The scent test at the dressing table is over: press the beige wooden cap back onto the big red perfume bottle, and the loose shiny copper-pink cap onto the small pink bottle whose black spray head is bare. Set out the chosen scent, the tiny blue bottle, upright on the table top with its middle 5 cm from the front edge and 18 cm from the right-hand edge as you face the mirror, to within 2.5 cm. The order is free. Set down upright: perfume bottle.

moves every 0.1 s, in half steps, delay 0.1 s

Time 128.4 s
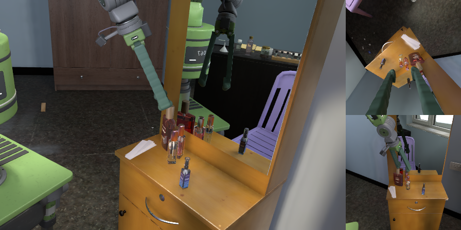C526 R502590457544589509480500598060e405443464

done
